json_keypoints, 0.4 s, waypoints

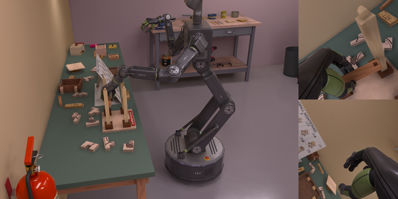R 409 -391 388, 68 -1 -73, 62 55 57, 36, tips 15 21 124, 24 72 125, 7 73 125, -10 40 66, -21 39 59. L 617 471 160, -1 -12 -99, -99 -15 2, 15, tips 15 -30 124, 24 -60 126, 6 -61 125, -10 -43 56, -22 -42 51. Base. Camera 330 2074 952, 2 -90 -44, -100 -1 -3
{"right": {"points": [326.9, -389.8, 475.8, 391.2, -405.9, 371.8, 425.9, -375.1, 403.8], "thumb": [15.0, 21.0, 124.2], "index": [24.1, 72.2, 125.0], "middle": [6.8, 72.7, 124.9], "ring": [-9.7, 40.1, 66.0], "little": [-21.0, 39.4, 59.4]}, "left": {"points": [617.9, 485.3, 279.3, 599.7, 468.0, 160.6, 634.7, 473.3, 159.8], "thumb": [14.9, -29.8, 124.0], "index": [24.0, -59.6, 125.7], "middle": [6.0, -60.8, 125.0], "ring": [-10.0, -43.0, 56.0], "little": [-21.8, -41.6, 51.2]}, "base": [0.0, 0.0, 0.000]}

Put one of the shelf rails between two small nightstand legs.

{"right": {"points": [326.5, -389.8, 476.0, 390.8, -405.8, 372.1, 425.4, -375.2, 403.9], "thumb": [15.1, 20.3, 124.3], "index": [24.0, 71.6, 125.0], "middle": [6.8, 72.7, 124.8], "ring": [-9.8, 40.2, 65.3], "little": [-20.8, 39.5, 59.6]}, "left": {"points": [620.9, 490.7, 280.0, 610.1, 475.0, 161.0, 630.7, 478.2, 160.5], "thumb": [16.3, -42.2, 120.3], "index": [22.7, -52.8, 123.6], "middle": [5.8, -56.2, 123.0], "ring": [-10.1, -43.3, 55.8], "little": [-21.1, -40.8, 52.0]}}
